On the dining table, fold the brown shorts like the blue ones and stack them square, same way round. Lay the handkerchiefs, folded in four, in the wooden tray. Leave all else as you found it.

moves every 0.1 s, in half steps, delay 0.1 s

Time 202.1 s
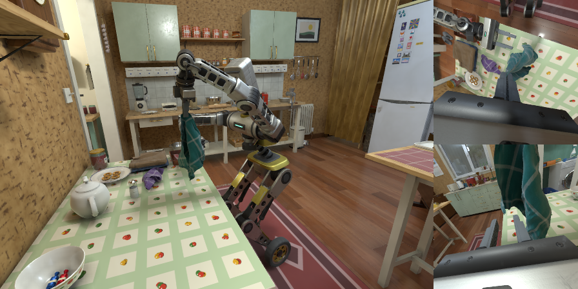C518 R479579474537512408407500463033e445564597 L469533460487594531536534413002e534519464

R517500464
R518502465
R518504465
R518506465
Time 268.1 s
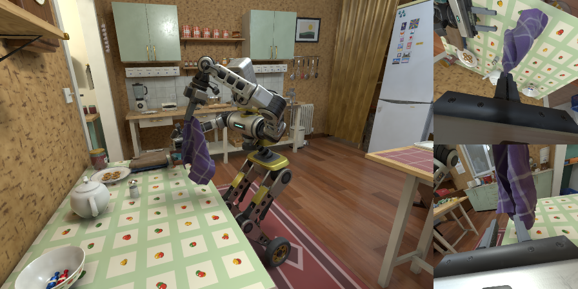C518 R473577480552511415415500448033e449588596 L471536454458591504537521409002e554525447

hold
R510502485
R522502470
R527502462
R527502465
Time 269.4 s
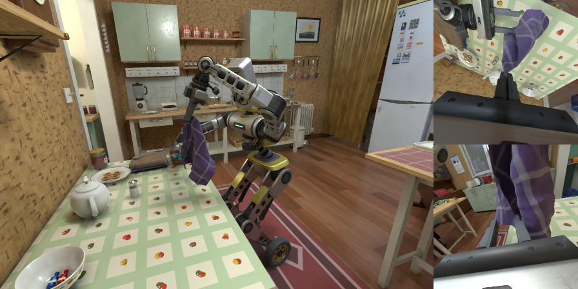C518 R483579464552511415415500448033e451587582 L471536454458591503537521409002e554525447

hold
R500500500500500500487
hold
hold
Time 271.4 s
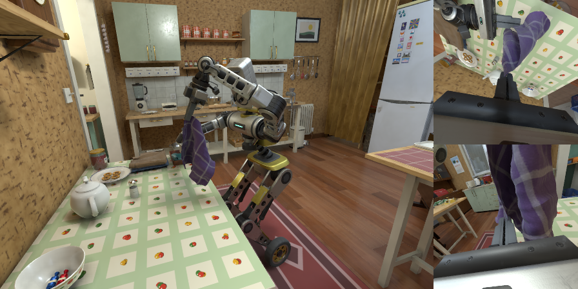C518 R484579463552511415415500448002e452587581 L471536454458591504537521409002e554525447

hold
hold
hold
hold
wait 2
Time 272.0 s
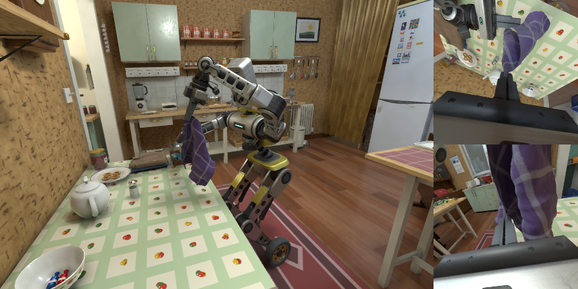C518 R484579463552511415415500448002e452587581 L471536454458591504537521409002e554525447

hold
hold
hold
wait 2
R493496513508502507500 L502500499506488499500e504492503
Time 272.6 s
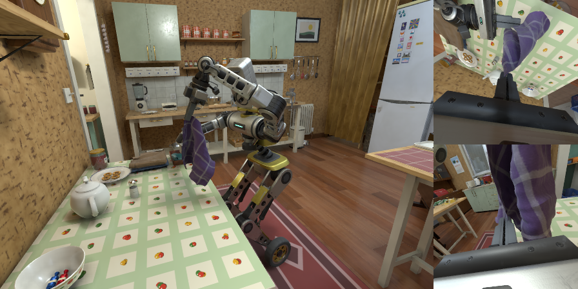C518 R484579463552511415415500448002e452587581 L471536454458591504537521409002e554525447

R488492525517506514500 L504502498510474497500
R485488531520506516500 L504502500512468496500
R484490529522506515500 L504504498512470496500
R484490529522506515500 L504502498512470498500
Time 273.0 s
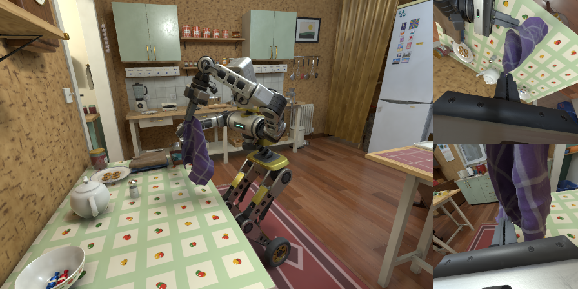C518 R481577468547525415413498451002e448576585 L472536453460591502553526419002e555524447

R485490531520506516500e493422524 L504502498514468497500
R483490532520506516500 L504502498513468495500
R482488530520506516500 L504504498512470496500
R483484527523508517500 L507508496512470496500
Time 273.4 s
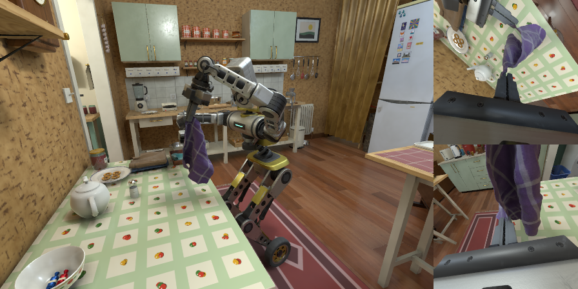C518 R478575475539543418411496455002e446560590 L472537453462592502570531436002e555523447

R486480525523508517500 L511512494512468496500e512498501
R486478525523506517500 L512514493513468495500
R485478526523506517500 L511514494512470498500
R485476526523506517500 L511514494512470496500
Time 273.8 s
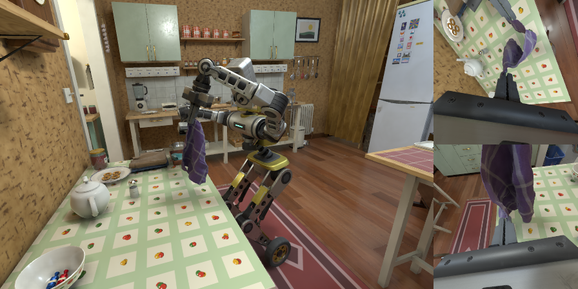C518 R475571481529560425409492459002e448547593 L475539452464593502584533457002e557523447

R486476525523506517500 L512516496512470496500
R486476525522506515500 L512514496513468495500
R486476524523508517500 L512514493514468497500
R489474517524508519500 L513516495512470496500
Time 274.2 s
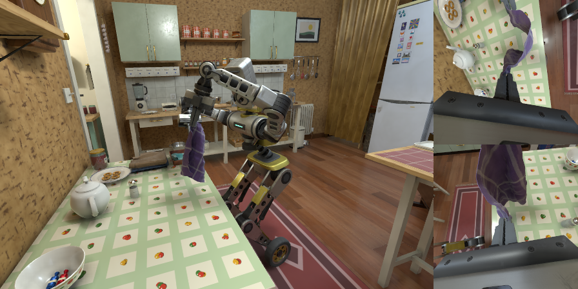C518 R472566486517574436409488461002e452536593 L477542451466594502592534480002e559525446

R492470511525508521500 L515518499512470496500e516500496
R495470507527508520500 L515518499512468496500
R495468507527508520500 L517516498513468495500
R493468508527508520500 L515518499514468497500
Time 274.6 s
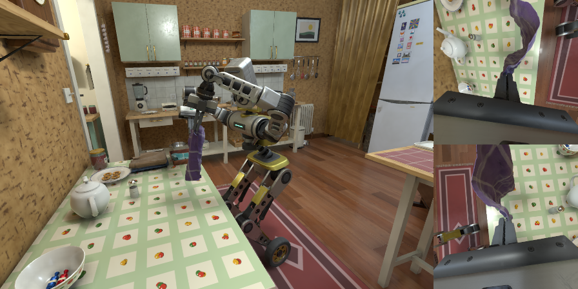C518 R470559489502587451409482464002e459525588 L480546450468595503595531505002e562525445

R494468510527508520500 L515518499514468497500
R496468509525508521500 L515516499512468496500
R495470507525506521500 L515514499512470496500
R496480505517504514500e535478477 L511510499508482498500
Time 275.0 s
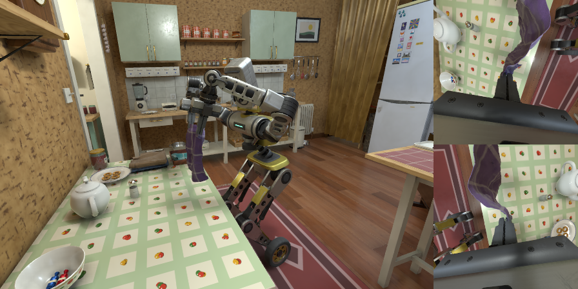C518 R469552491487594468410476465002e468517579 L483550450470595505591527530002e565527443

hold
hold
hold
hold
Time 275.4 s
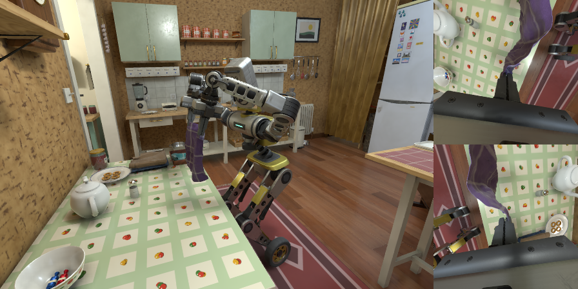C518 R468551491483595473410474465002e472515576 L484551450470595506590526535002e566528442

hold
hold
hold
hold
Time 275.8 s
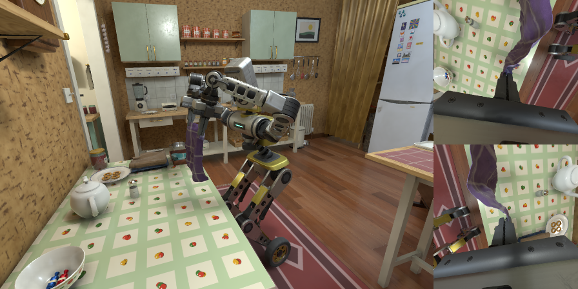C518 R468551491483595473410474465002e472515576 L484551449470595506590526535002e566528442

hold
hold
R509504513 L516504500
R520510525497500499500 L532510501e533508494
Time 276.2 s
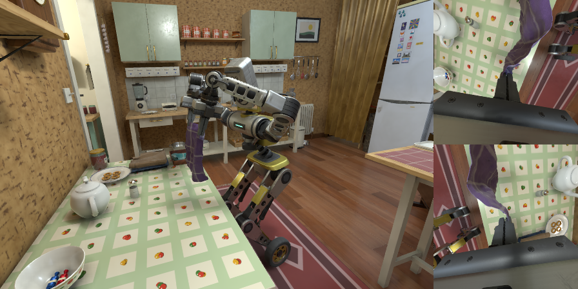C518 R469551491483595473410474465002e472515576 L484551450470595506590526535002e566528442

R527510529 L541510501503500501500e542512493
R526510527497500499500 L540512499
R526510522 L536512503
R527512517 L532512508
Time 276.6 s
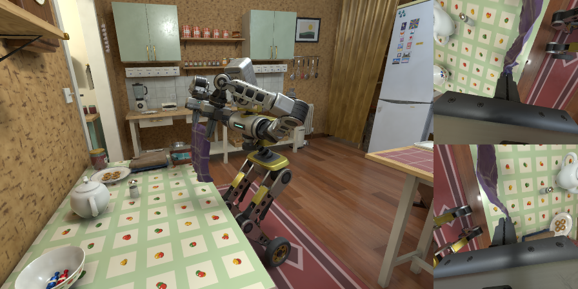C518 R474553497483594472410474465002e471514582 L493553449470595507590526535002e574531441

R529512512 L529510512
R528512510 L529512512
R529512512 L529512512
R527510513 L526510511
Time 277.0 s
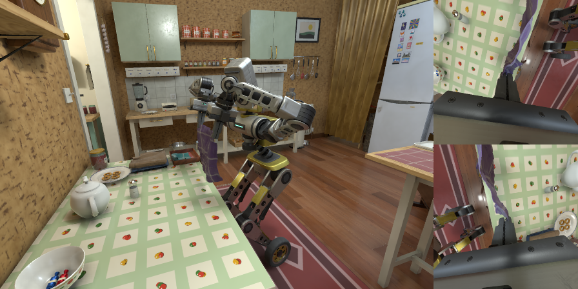C518 R480556500483594472410474465002e471513585 L499556452470595507590526535002e579534439

R517506507 L515506508
hold
hold
hold
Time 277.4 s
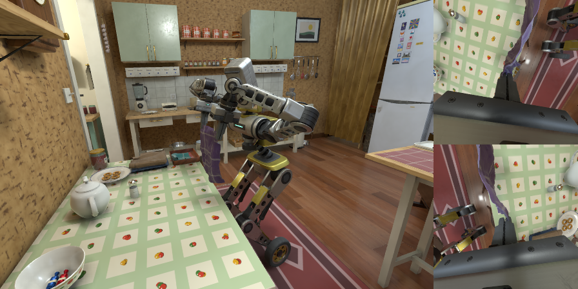C518 R483557501483594472410474465002e471512585 L502557453470595507590526535002e582536438

hold
hold
hold
hold
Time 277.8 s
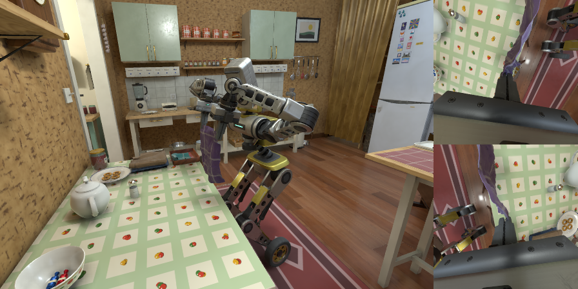C518 R483557501484594472410474465002e471512585 L502557453470595507590526535002e582536439

hold
hold
hold
hold
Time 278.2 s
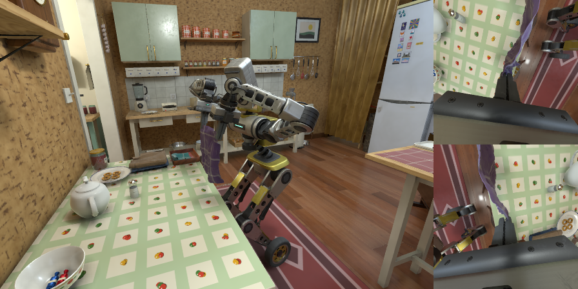C518 R483557501484594472410474465002e471512585 L502557453470595507590526535002e582536439

hold
hold
hold
hold
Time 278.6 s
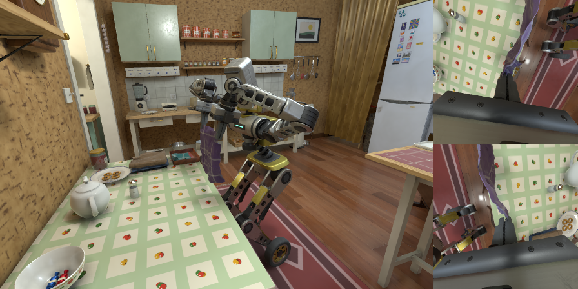C518 R483557501484594472410474465002e471512585 L502557453470595507590526535002e582536439

hold
hold
hold
hold
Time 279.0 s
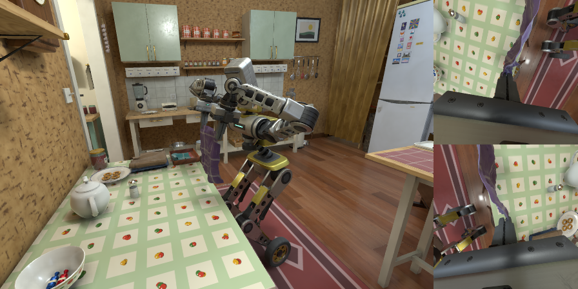C518 R483557501484594472410474465002e471512585 L502557453470595507590526535002e582536439

hold
hold
hold
hold
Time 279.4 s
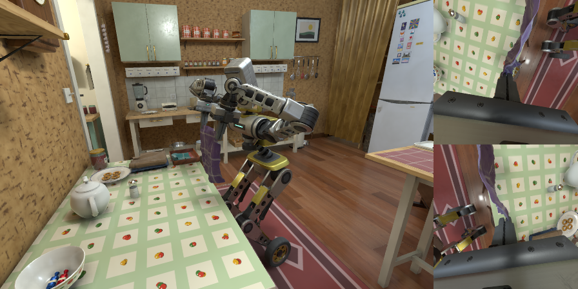C518 R483557501484594472410474465002e471512585 L502557453470595507590526535002e582536439

hold
hold
hold
hold
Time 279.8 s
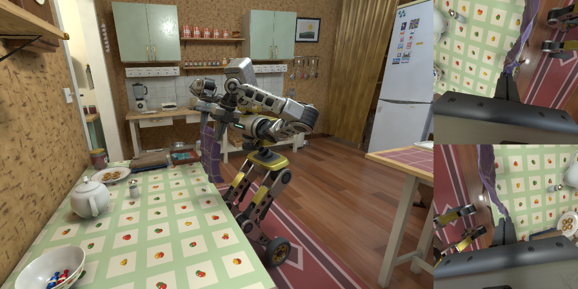C518 R483557501484594472410474465002e471512585 L502557453470595507590526535002e582536439

hold
hold
R516516509501500497500 L518516504
R534532516 L534532509501502497500
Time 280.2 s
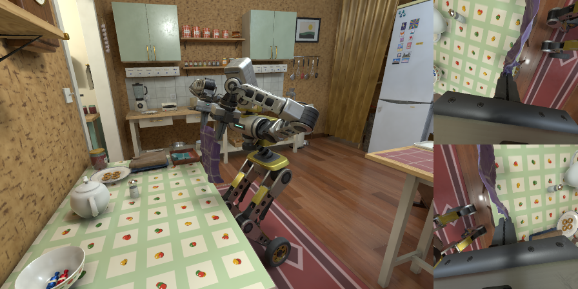C518 R483557501484594472410474465002e471512585 L502557453470595507590526535002e582536439

R543540517503502496500e505494504 L541538512503502496500
R541538517502502495500 L539540513503502494500
R541538517502502495500 L541540512
R538540516502502495500 L538540511502502495500
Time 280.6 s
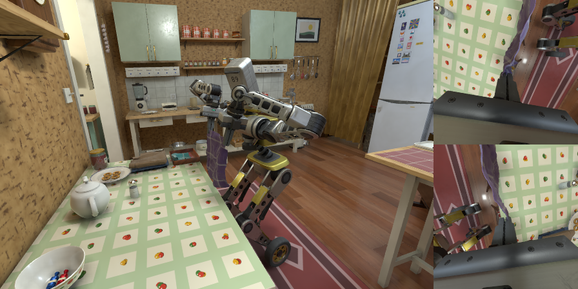C518 R492565505487595473409477466002e471511586 L511566455473596509591523534002e589542437

R526548511 L524546507502500495500
R507556505503500496500 L508554502502500495500
R500558500502500495500 L500558500502500495500e508516498
R496554497502500495500 L496556497503500496500e504510500
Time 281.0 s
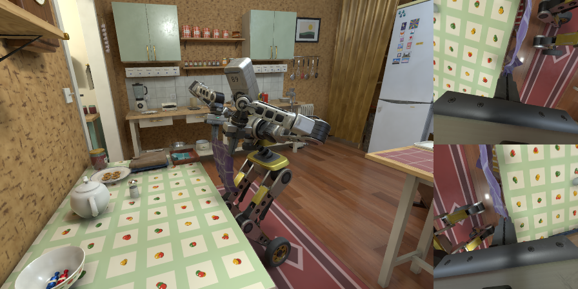C518 R496576506489596474408481466002e470513585 L515576457476597509592519534002e593548436

R480538493 L482538492503500496500
R463520486501500497500 L463520486
R452510483501500497500 L452510483501500497500
R452510483501500497500 L452510483
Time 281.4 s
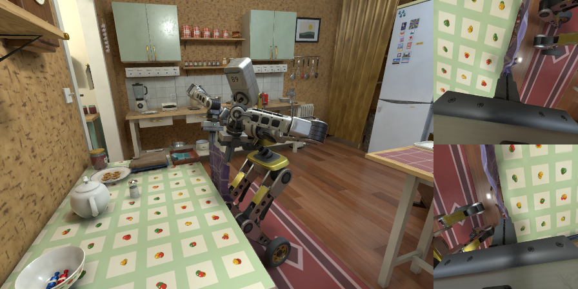C518 R491583505492596475407483466002e467517583 L510583455479597511593516534002e591548436

R454510482501500497500 L454510482
R454510482 L454508482501500497500
R454508482502500499500e490514494 L454508482
R454510482e492514493 L454510482
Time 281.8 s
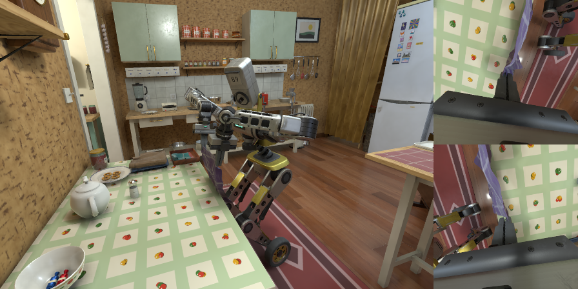C518 R481585501494597476407485466002e463522582 L500585451481597512593514534002e582544435

R454514482e489518492 L454514482
R451518481e489522492 L451518481
R451518481e489522492 L451518481
R453520480e490522490 L451518481
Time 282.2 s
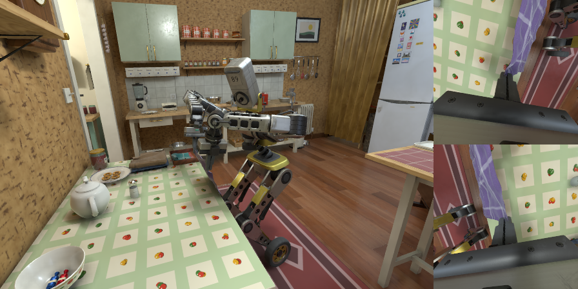C518 R471588497494597476407486466002e461526581 L489588447481598512593514534002e573542436

R451520481e490522490 L451518481
R451520481e492524489 L451520481
R451518481e493524488 L451520481
R451518481e494524485 L451520481
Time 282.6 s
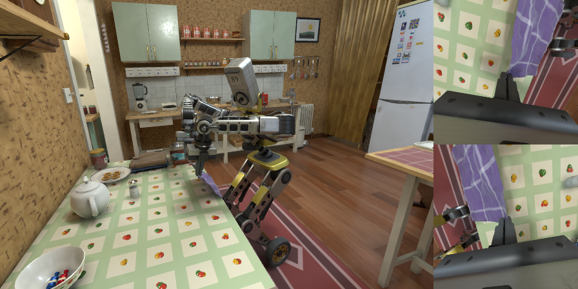C518 R460593493494597476407486466002e459531578 L479593443481597512593514534002e563542437

R454522482e494524485 L455522483
R459528483e494526485 L459526483
R459530483e495526487 L462528484
R459530483 L460530485
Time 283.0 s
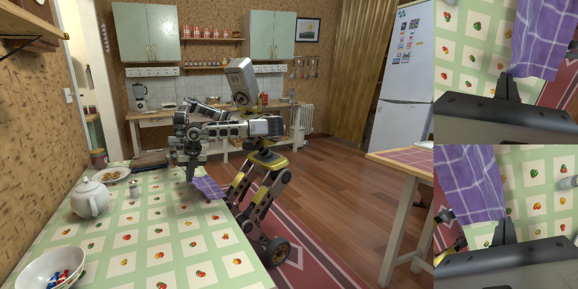C518 R451598490494597476407486466002e457536575 L469598440481597512593514534002e553543438

R460528485 L458530486
R462528484 L459530483
R459528483 L461528482e454514516
R463528486 L465526485e457512517
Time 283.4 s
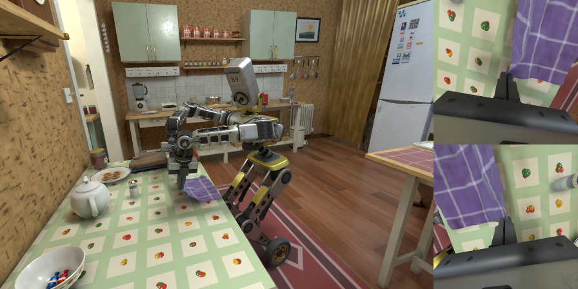C518 R442604486494597476407486466002e457542571 L461604436481597512593514534002e543547441

R476518493 L477516492
L492506498
hold
L500500500
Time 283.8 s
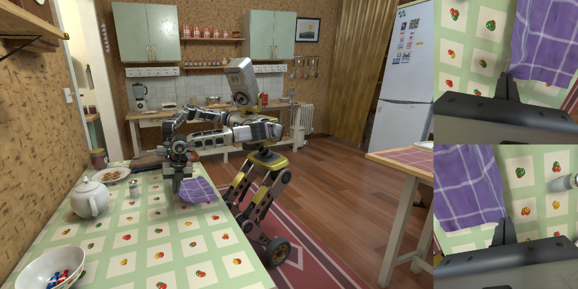C518 R438607485494597476407486466002e457546568 L457607435481597512593514534002e538549443

hold
R510494501498500505500 L512496501498498505500
R522488502498498513500 L525488505495496512500
R530484504496498518500 L535482506493496517500
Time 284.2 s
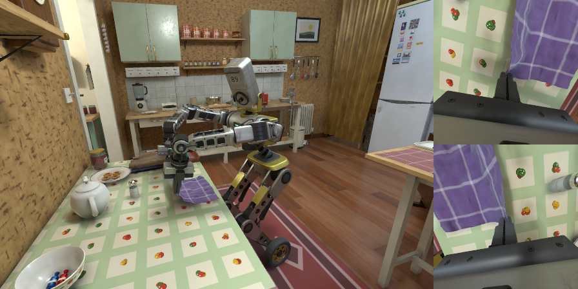C518 R439606485491597476408483466002e457545569 L458606435478597510592517535002e539548442

R530484504497498520500 L535484506493498517500
R533490510495500521500 L538492511493498517500
R540496515494500522500 L543498516493500520500
R544498519491500521500 L546500518491500521500e583502485
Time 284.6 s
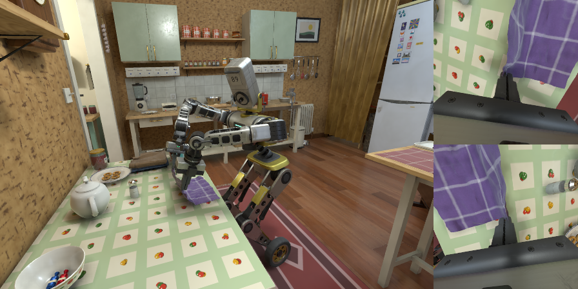C518 R446604487477593473412468466002e458538571 L466604437465594505588531535002e555546437

R546500518491500521500 L546500518491500521500e581504490
R544510519492500523500 L544510519492500523500
R543522517490500524500 L543524517491500525500
R543530517488500525500e533470477 L543530517489500526500
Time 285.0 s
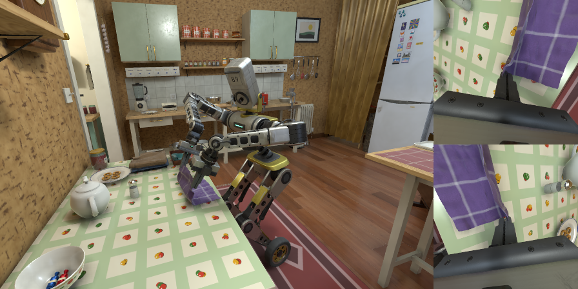C518 R456605491462586467419452468002e462529573 L476605441450586499581548532002e572548434

R543530517488500525500 L543530520489500526500
R538530516490500524500 L537532519492500523500e568550504
R530532513493502520500 L530532513492500518500
R529532512493502517500 L528532510491500516500
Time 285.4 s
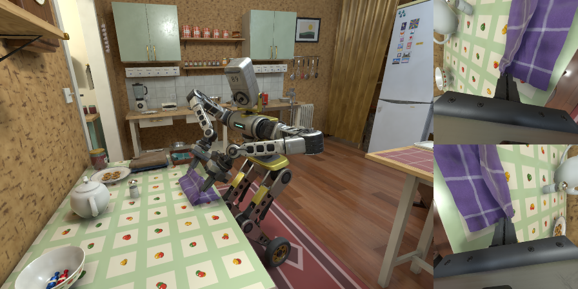C518 R464612494448576460429436472002e469525567 L484612444435576493571564529002e588557434

R529532512493500517500 L528532510492500518500
R525532509494500514500e511528465 L525530509494502514500
R520530507494500510500e496538475 L518530508497502511500
R512520505497500506500e491530487 L510520506497500506500
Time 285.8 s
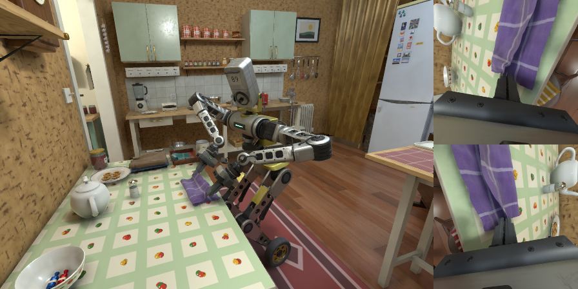C518 R470618496439567458436427475002e472529559 L490618446427567490564573525002e598564436

hold
hold
hold
R502502504 L506502503
R507504508 L513504507500498500500
